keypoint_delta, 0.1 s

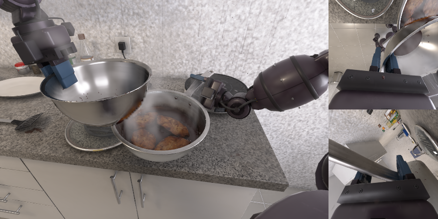R 93 288 543, -81 -7 58, -38 82 -43, 62. L -222 170 349, 21 97 -7, 94 -22 -24, 15. Camera 1342, 0 58 82, 100 0 0

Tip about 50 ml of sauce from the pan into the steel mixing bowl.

R466501488492511491497488488 L499499499488502503517495496
